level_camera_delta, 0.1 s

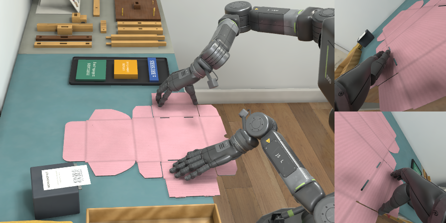R 85 926 1470, 0 97 24, -100 2 -10, 96, tips 15 -12 123, 21 107 124, 4 109 125, -13 107 122, -28 104 102. L 168 968 1145, -12 99 -2, 99 12 11, 32, tips 55 -104 74, 27 -145 95, 4 -157 97, -18 -146 96, -40 -124 85. Base. Camera 1722, 3 55 84, 100 -5 0

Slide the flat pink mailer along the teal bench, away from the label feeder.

R503505501501500497494t500500500i501495501m501492502r500500500 L503505500500500497485t499500500i500503503m500507509r500503504l500499499
